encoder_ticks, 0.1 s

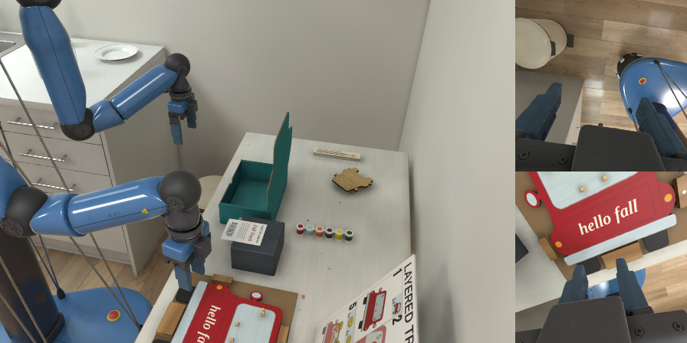R joints -12 26 84 0 -110 21, 571 -112 133, 0 0 -100, -15 -99 0, 37. L joints 48 -4 119 0 -115 -48, 291 448 108, 0 1 -100, 0 -100 -1, 94. Torso joints 728. Base. Camera 893 -671 853, -25 77 -59, 95 30 0
1911,2341,3009,2047,796,2286,37,2592,2001,3408,2048,738,1503,94,728,0,0,2048

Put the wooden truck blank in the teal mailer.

1910,2341,3009,2047,796,2286,37,2593,2001,3408,2048,738,1503,94,728,31,18,2076
